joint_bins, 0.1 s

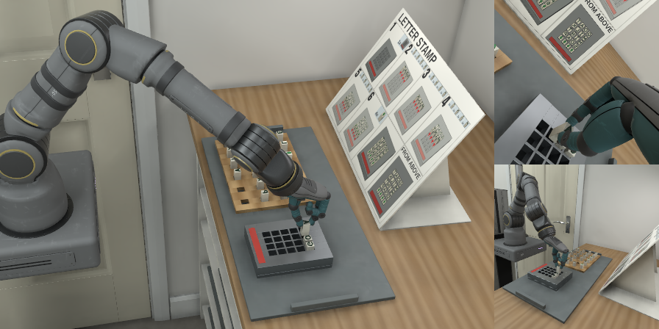R joints 3 30 -29 94 53 35 -62, 555 -183 75, 0 0 -100, 100 -3 0, 4, tips 13 26 105, 13 47 106, 5 38 53. Torso joints 534. Base. Camera 232 -1017 913, 19 76 -63, 98 -22 3

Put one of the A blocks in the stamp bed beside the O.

128 129 129 127 129 127 128 0 128 128 128 128 128 128 128 128 128 128 128 128 128
